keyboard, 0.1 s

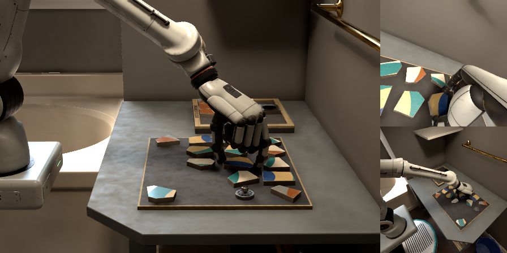R 114 505 1274, 0 100 0, 89 0 -45, 42, tips 21 23 177, 21 111 178, 9 61 95, -14 57 85, -30 58 77. Base. Camera 535, 0 32 95, 100 0 0

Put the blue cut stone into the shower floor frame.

> r4 x15 middle 0 0 -2 ring -1 1 -2 little -1 1 -2
